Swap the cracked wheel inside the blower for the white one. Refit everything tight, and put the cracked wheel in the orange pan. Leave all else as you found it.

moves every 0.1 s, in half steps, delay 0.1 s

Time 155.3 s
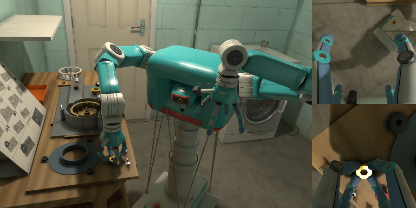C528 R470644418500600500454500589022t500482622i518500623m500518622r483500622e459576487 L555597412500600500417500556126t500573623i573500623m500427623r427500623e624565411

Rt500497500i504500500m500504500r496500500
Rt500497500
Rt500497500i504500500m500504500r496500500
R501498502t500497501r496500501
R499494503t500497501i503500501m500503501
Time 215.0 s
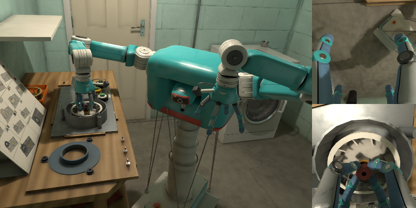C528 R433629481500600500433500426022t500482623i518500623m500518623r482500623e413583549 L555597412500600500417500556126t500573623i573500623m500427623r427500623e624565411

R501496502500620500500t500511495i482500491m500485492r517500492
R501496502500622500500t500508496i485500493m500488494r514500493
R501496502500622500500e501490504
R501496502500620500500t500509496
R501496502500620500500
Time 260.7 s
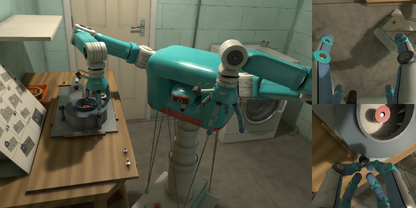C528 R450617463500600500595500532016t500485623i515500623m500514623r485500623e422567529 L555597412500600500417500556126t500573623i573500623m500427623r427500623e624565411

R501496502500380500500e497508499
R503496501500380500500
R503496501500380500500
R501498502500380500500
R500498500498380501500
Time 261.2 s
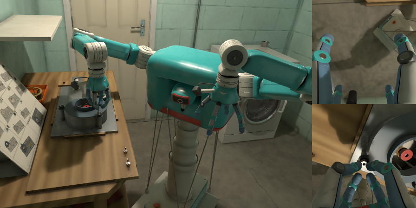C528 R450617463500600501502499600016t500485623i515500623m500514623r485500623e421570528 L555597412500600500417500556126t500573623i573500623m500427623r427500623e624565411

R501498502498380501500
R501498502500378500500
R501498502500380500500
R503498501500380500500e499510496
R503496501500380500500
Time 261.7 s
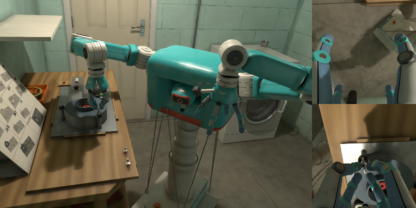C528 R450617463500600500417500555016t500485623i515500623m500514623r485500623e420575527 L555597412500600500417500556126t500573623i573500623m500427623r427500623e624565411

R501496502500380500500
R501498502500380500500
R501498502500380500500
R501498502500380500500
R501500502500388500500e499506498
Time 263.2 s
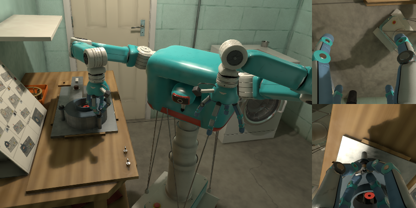C528 R450622463500600501404500528016t500485623i515500623m500514623r485500623e419580526 L555597412500600500417500556126t500573623i573500623m500427623r427500623e624565411

R501496502501620502500
R501498502500620500500
R501498502500620500500
R501498502500620500500
R503498501501620502500
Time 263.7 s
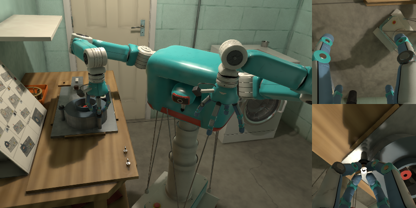C528 R450622463500600501484499599016t500485623i515500623m500514623r485500623e420576527 L555597412500600500417500556126t500573623i573500623m500427623r427500623e624565411

R501498502500620500500i499500499r501500499e505480503
R501498502500620500500
R501496502500620500500
R501496502500620500500i499500500r502500500
R501496502500622500500
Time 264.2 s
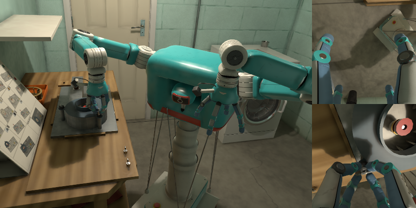C528 R450622463500600501582499558016t500485623i515500623m500514623r485500623e421572528 L555597412500600500417500556126t500573623i573500623m500427623r427500623e624565411

R501498502500622500500
R501498502501620502500
R501494502501620502500e507480502
R501492502500610500500
R501492502500570500500
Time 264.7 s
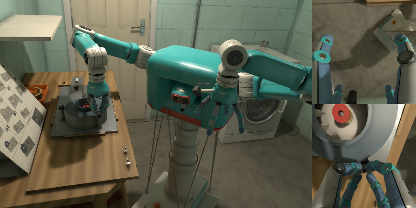C528 R450621463500600501588500452016t500485623i515500623m500514623r485500624e422568529 L555598412500600501417500556126t500573623i573500623m500427623r427500623e624565411

R501496502500526500500i498500499r503500499
R501496502
Rr503500498
R501494502
R501480502
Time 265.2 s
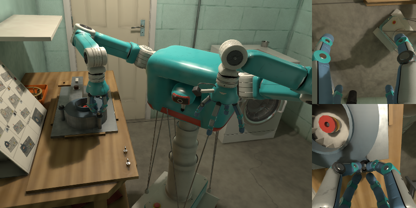C528 R450621463500600501576500435016t500485623i514500623m500514623r485500624e423566529 L555597412500600500417500556126t500573623i573500623m500427623r427500623e624565411

R501468502500492500500
R503474501500450500500i499500500
R503490501500406500500i501500500r499500500
R501498502500384500500r498500501
R501498502500382500500e496512499
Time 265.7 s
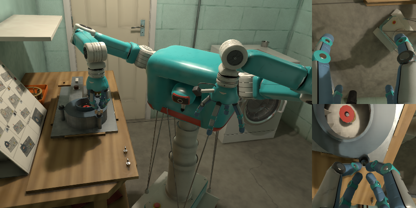C528 R450617463500600501597500476016t500485623i514500623m500514623r487500622e423566529 L555597412500600500417500556126t500573623i573500623m500427623r427500623e624565411

R503498501500380500500
R503498501500380500500
R501498502500380500500
R501498502500380500500
R501496502500380500500
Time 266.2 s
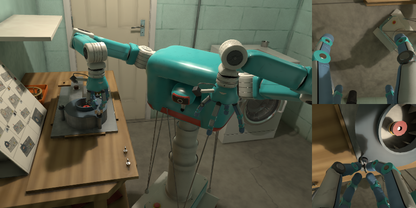C528 R450617463500600501572499570016t500485623i514500623m500514623r485500623e421570528 L555597412500600501417500556126t500573623i573500623m500427623r427500623e624565411

R501496502500380500500e497510499
R501498502499382498500
R503498501499380498500
R502498499500380500500
R500498500498380501500
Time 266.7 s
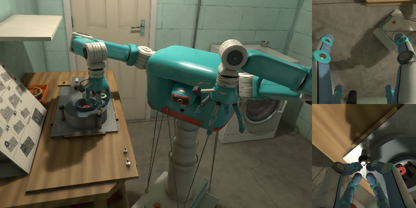C528 R450617463500600501469499595016t500485623i514500623m500514623r485500623e420574527 L555597412500600500417500556126t500573623i573500623m500427623r427500623e624565411

R501496502500380500500
R501496504500380500500e499510496
R503496501500382500500
R501498502500380500500
R501498502500380500500
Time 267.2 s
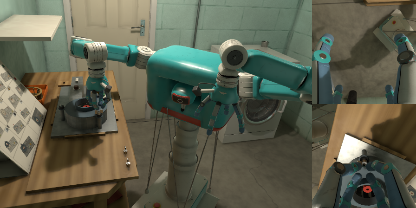C528 R450617463500600501400500502016t500485623i514500623m500514623r485500623e420578526 L555597412500600500417500556126t500573623i573500623m500427623r427500623e624565411

R500498500500382500500e499506498
R503498501500382500500e501488504
R501500502500388500500
R501514502500430500500
R501530502500482500500
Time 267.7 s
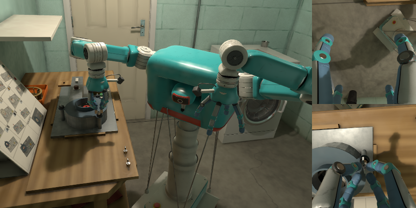C528 R450617463500600501448500414016t500485623i514500623m500514623r485500623e420579526 L555598412500600500417500556126t500573623i573500623m500427623r427500623e624565411

R503522501500544500500
R501506502500594500500
R501498502500616500500e501486504
R501496502500620500500t500501500
R501498502500620500500
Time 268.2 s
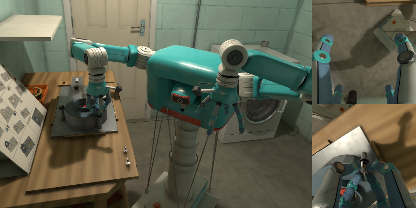C528 R450622463500600501407500462017t500485623i514500623m500515623r485500623e419580526 L555597412500600500417500556126t500573623i573500623m500427623r427500623e624565411

R501498502498620501500
R501496502498620501500e502484506
R501498502500620500500
R501498502500622500500
R501498502500620500500
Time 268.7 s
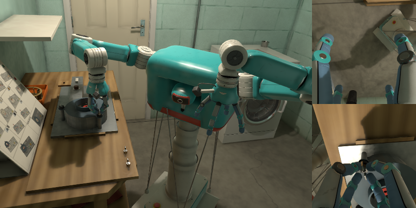C528 R450622463500600500426500567016t500485623i514500623m500515623r485500623e420576527 L555598412500600501417500556126t500573623i573500623m500427623r427500623e624565411

R501498502500620500500t500501500e503484503
R501498502500620500500
R501496502500622500500
R501496502500620500500
R501498502500620500500e505482503
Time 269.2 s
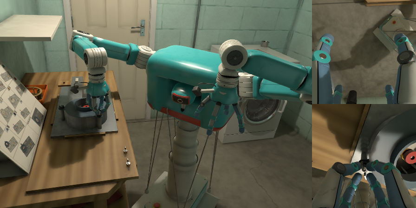C528 R450622463500600500529500596017t500485624i514500623m500515623r485500623e421573528 L555597412500600500417500556126t500573623i573500623m500427623r427500623e624565411

R501498502500620500500
R501498502500620500500t500501499
R501498502500620500500m500499499
R501496502500620500500
R501496502500620500500
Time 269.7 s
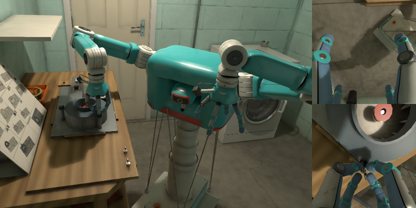C528 R450622463500600500599500516016t500485623i514500623m500515623r485500623e422569529 L555597412500600500417500556126t500573623i573500623m500427623r427500623e624565411

R503494501500620500500t500501500e509478501
R503492501500612500500m500498500
R501492502500570500500
R501494502500526500500
hold
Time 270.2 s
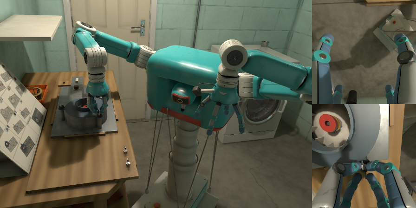C528 R450621463500600500576500435017t500485623i514500623m500516624r485500623e423564529 L555597412500600500417500556126t500573623i573500623m500427623r427500623e624565411

Rm500497499
R501494502
R501482502
R500470500500492500500m500497498
R503476501500450500500
R503490501500406500500m500501500
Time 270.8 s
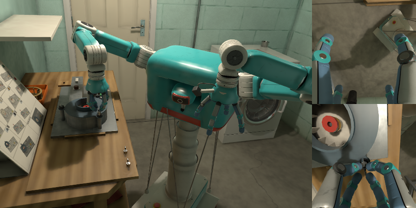C528 R450618463500600500577500436014t500486623i514500623m500513623r485500623e424563529 L555597412500600500417500556126t500573623i573500623m500427623r427500623e624565411

R501498502500384500500t500499500
R501498502500380500500
R503498501500380500500e497512497
R503498501500380500500
R501496502500380500500
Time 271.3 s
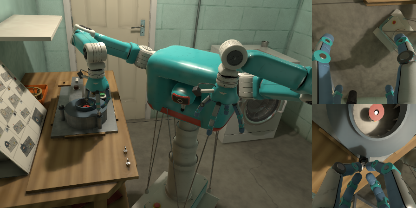C528 R450617463500600501595499531015t500485623i514500623m500514623r485500623e422567529 L555598412500600500417500556126t500573623i573500623m500427623r427500623e624565411

R501496502500380500500
R501498502498380501500
R501498502498380501500
R501498502500380500500e497512497
R503496501500380500500
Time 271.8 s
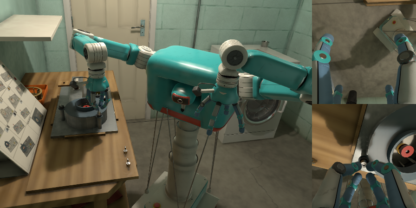C528 R450617463500600500513500599016t500485623i514500623m500514623r485500623e421572528 L555597412500600500417500556126t500573623i573500623m500427623r427500623e624565411

R503496501500380500500
R501498502500380500500
R500498500500380500500
R501498502500380500500e499510496
R501498502500380500500
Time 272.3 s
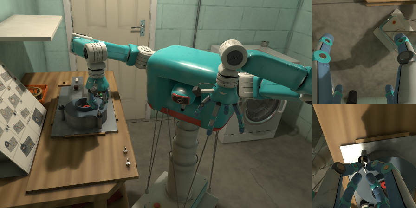C528 R450617463500600501423500564016t500485623i514500623m500514623r485500623e420576527 L555597412500600500417500556126t500573623i573500623m500427623r427500623e624565411

R501496502500380500500
R501498502500380500500
R501498502500380500500
R503498501500380500500
R503500501500388500500
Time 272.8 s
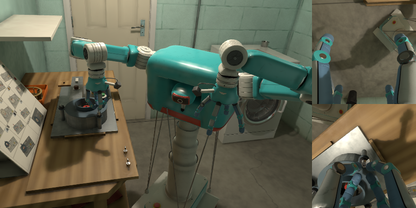C528 R450617463500600501414500449016t500485623i514500623m500514623r485500623e420579526 L555597412500600500417500556126t500573623i573500623m500427623r427500623e624565411

R501514502500430500500e498508501
R501528502500482500500
R501522502500546500500
R501506502500594500500
R501498502500616500500
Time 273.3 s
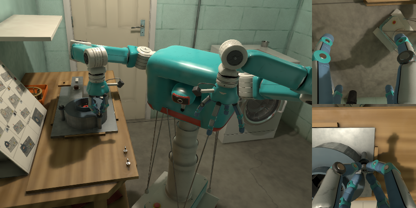C528 R450622463500600501440501420016t500485623i514500623m500514623r485500623e419582526 L555597412500600500417500556126t500573623i573500623m500427623r427500623e624565411

R503498501500620500500
R501498502500620500500
R501496502500620500500
R501498502500620500500i500500501e502482506
R501498502500620500500r501500500
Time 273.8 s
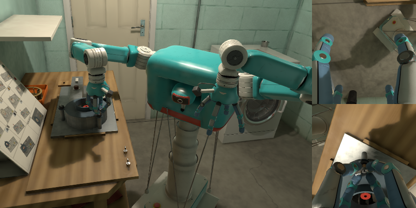C528 R450622463500600501402500517016t500485623i515500623m500514623r485500623e419580526 L555597412500600500417500556126t500573623i573500623m500427623r427500623e624565411

R501496502500620500500
R501498502500620500500i499500500
R501498502501622502500
R501498502501622502500
R501498502500620500500i499500499
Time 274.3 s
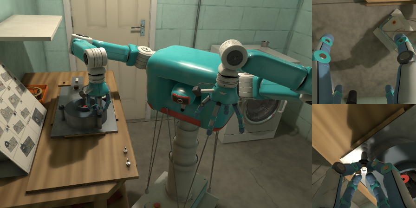C528 R450622463500600501473499596015t500485623i515500624m500514623r485500623e420576527 L555597412500600500417500556126t500573623i573500623m500427623r427500623e624565411

R501498502500618500500e504480505
R501498502500620500500i499500499
R501496502500620500500
R501498502500620500500
R501498502500620500500
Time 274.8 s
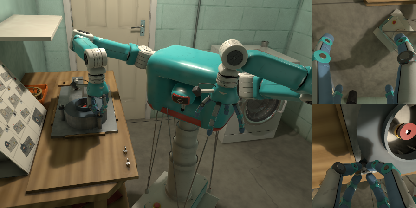C528 R450622463500600501575499566015t500485623i515500623m500514623r485500623e421572528 L555597412500600500417500556126t500573623i573500623m500427623r427500623e624565411

R501496502501622502500r502500499
R501496502501620502500
R501494502500620500500
R501492502500612500500e506480505
R501492502500570500500i499500500e505484503
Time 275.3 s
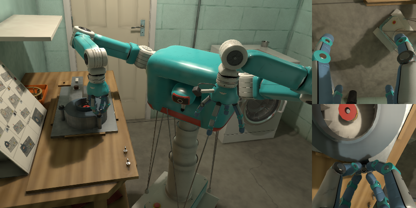C528 R450622463500600501596500472015t500485623i515500623m500514623r485500623e422568529 L555598412500600501417500556126t500573623i573500623m500427623r427500623e624565411

R501494502500526500500
hold
Rr503500499
R501494502
R501482502
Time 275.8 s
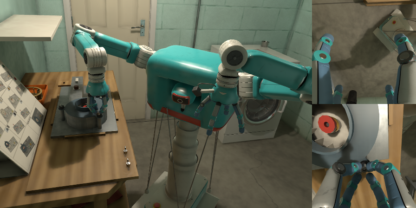C528 R450621463500600501576500435015t500485623i515500623m500514623r485500623e423566529 L555598412500600501417500556126t500573623i573500623m500427623r427500623e624565411

R501470502498492501500
R503476501500454500500
R503488501500412500500r499500500
R503498501500392500500i501500500
R501498502500388500500
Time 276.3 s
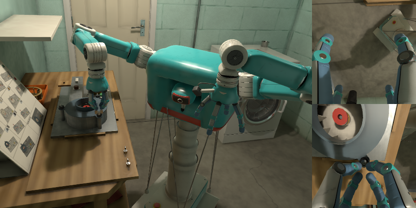C528 R450617463500600501593500463015t500485623i514500623m500514623r487500623e423566529 L555597412500600500417500556126t500573623i573500623m500427623r427500623e624565411

R501498502500386500500
R501496502500388500500
R501498502500388500500e497510499
R501498502500388500500
R503496501500386500500
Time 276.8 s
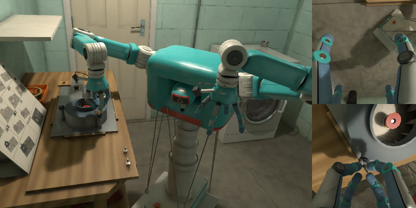C528 R450617463500600501578499562015t500485623i515500623m500514623r486500623e421570528 L555598412500600500417500556126t500573623i573500623m500427623r427500623e624565411

R503496501498388501500
R501498502498388501500
R501498502500388500500
R503498501500388500500
R503498501500388500500e499508496
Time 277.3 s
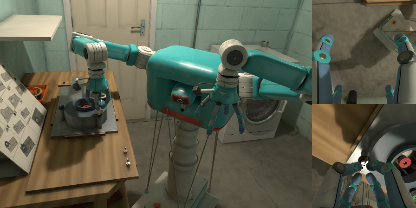C528 R450617463500600500485500599015t500485623i515500623m500514623r486500623e420575527 L555597412500600500417500556126t500573623i573500623m500427623r427500623e624565411

R501498502500386500500
R501500502500396500500
R501516502500434500500
R501528502500484500500
R501522502500544500500
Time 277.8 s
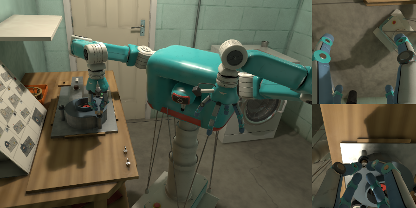C528 R450618463500600500414500551015t500485623i515500623m500514623r486500623e420578526 L555597412500600500417500556126t500573623i573500623m500427623r427500623e624565411

R500506500500590500500
R501498502500610500500
R501496502500614500500i499500500e502484506
R501498502500616500500
R501498502500616500500
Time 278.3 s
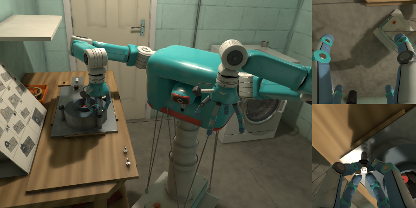C528 R450622463500600501469499595015t500485623i515500623m500514623r485500623e420577527 L555598412500600500417500556126t500573623i573500623m500427623r427500623e624565411

R501498502500614500500
R501498502500616500500
R501498502500616500500
R501498502500614500500e505480503
R501498502500616500500
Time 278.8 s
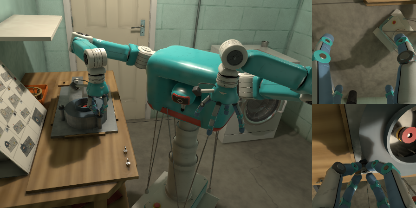C528 R450622463500600500570500572015t500485623i515500623m500514623r485500623e420574528 L555597412500600500417500556126t500573623i573500623m500427623r427500623e624565411

R501496502501616502500r501500500
R501498502500616500500
R501498502500608500500i499500499
R501498502500568500500
hold
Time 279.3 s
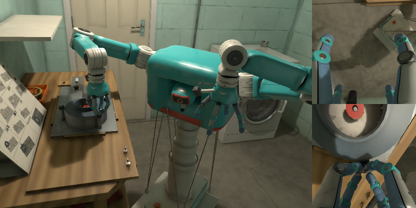C528 R450622463500600500597500475015t500485623i515500623m500514623r484500624e421570528 L555597412500600500417500556126t500573623i573500623m500427623r427500623e624565411

hold
Rr503500499
R501498502500506500500i498500499
R501498502500530500500
R501498502500548500500
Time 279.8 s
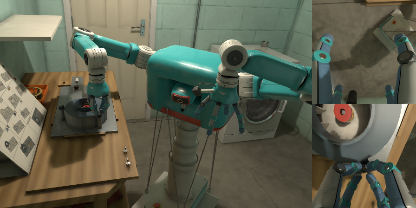C528 R450622463500600500593500464015t500485623i516500623m500514623r484500624e421570528 L555597412500600500417500556126t500573623i573500623m500427623r427500623e624565411

R501498502500536500500i497500499r503500499
R501498502500516500500
hold
Rr504500499
hold
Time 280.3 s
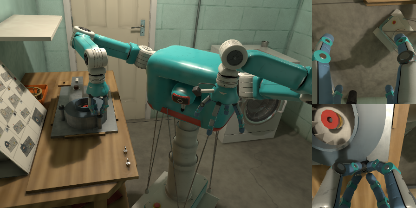C528 R450622463500600500582500443015t500485623i516500623m500514623r484500624e422569528 L555597412500600500417500556126t500573623i573500623m500427623r427500623e624565411

Ri496500499
R501496502500492500500t500493500i504500499m500508500r496500499
R501494502500476500500i505500499r495500498
R503484497500466500500i506500499r494500498
R512468490500464500500i505500500r495500499
R519464481500448500500r497500501
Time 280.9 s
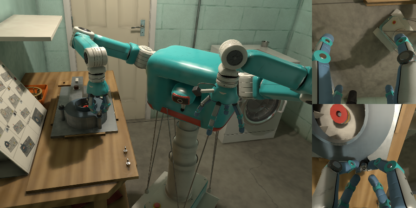C528 R451620462500600500592500460029t500479623i520500622m500521623r480500622e422569528 L555597412500600500417500556126t500573623i573500623m500427623r427500623e624565411

R524474476500420500500i501500501
R527486473500398500500e516504465
R529494472500392500500e516506465
R529496472500390500500
R527500473500390500500
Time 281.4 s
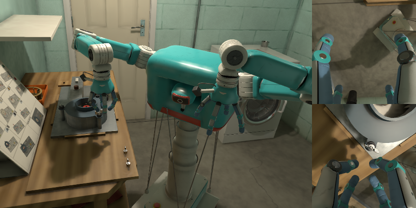C528 R457616455500600501591499541030t500478623i522500623m500522623r478500623e426569520 L555597412500600500417500556126t500573623i573500623m500427623r427500623e624565411

R527506473500388500500
R529508472498390501500
R529510472497390499500
R526512475500390500500
R524514476500390500500
